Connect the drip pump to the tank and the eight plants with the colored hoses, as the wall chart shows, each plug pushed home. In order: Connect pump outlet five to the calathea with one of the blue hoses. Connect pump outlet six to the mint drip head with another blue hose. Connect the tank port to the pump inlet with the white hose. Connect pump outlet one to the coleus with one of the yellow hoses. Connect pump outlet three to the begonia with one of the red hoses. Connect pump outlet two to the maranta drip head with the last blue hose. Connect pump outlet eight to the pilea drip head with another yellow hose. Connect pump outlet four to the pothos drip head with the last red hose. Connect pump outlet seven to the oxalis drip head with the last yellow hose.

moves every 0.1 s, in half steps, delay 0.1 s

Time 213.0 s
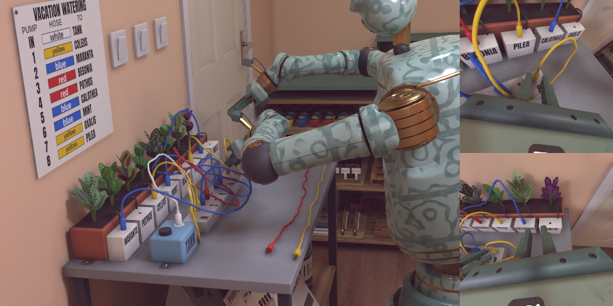C517 R494615738421561505503496600019e605587762 L494639691448561560576500565019e512607588

R537500492517482476500 L546432429488506495500
R546508492522478470500 L537452419475510495500
R552512492524474465500 L528476409464516493500
R558518490526472462500 L522494405455520489500
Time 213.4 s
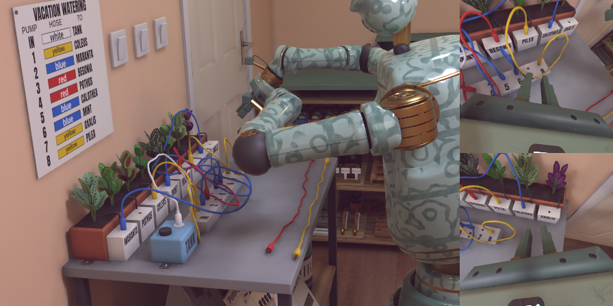C517 R503617737433574504487484598019e606584762 L502627676453569555579506561019e508599578

R560520489527472460500 L519504402450524489500
R560520491529472459500 L516506400448524487500
R561520493531470459500 L516506398448524487500
R561518493529470459500 L518504398448524487500
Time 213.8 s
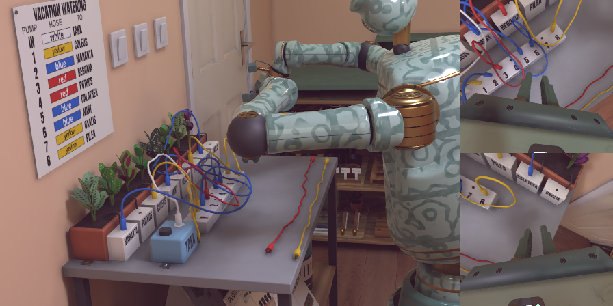C517 R516621735458590510458471586019e604582762 L506628653468590531590518540019e506584566

R563518493528470457500 L517502396448524487500
R563518495528470457500 L515500395446524488500
R561516495529470459500 L515500396446524488500
R560516496529472459500e472478492 L515500396448524487500
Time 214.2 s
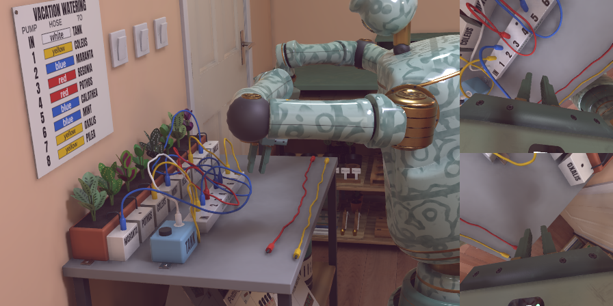C517 R529625733482596522433471568019e600580761 L510629632479598501596521516019e507574561

R559516494529472459500 L513500397448524487500
R560524491529470459500 L515510396448524487500
R561540487529470459500 L516526398446524488500
R560556483529472459500 L517546402448522487500
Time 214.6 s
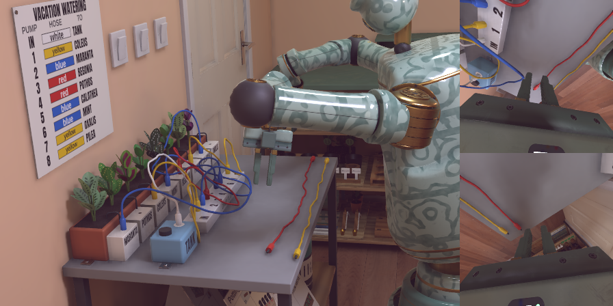C517 R540629732500593538415480549019e595577760 L512630613484595473599515495019e508568558

R560570479530472461500 L518564404450522489500
R553572483525476467500 L514568412457520491500
R545562496517482474500 L509560422466516492500
R530544509510488484500 L505542442477510495500
